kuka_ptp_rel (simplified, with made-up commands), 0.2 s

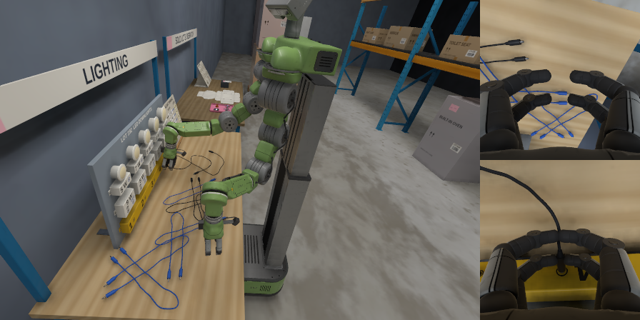R joints -13 17 21 49 149 96 77, 583 -88 837, 13 0 -99, 4 100 0, 0, tips 18 -7 131, 18 5 131, -18 11 130, -18 -11 129. L joints 57 -13 31 92 57 -144 -80, 271 489 919, 0 -1 -100, -17 98 -1, 22, tips 18 19 130, 18 -19 131, -18 -19 131, -18 19 131. Torso joints 823. Base. Camera 239 1014 1636, -5 -84 -54, -100 0 10

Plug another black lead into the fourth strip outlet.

R: PTP_REL {A1 0.16, A2 0.93, A3 -0.40, A4 -0.71, A5 0.13, A6 -0.25, A7 -0.05}
L: GRIP(22.3)
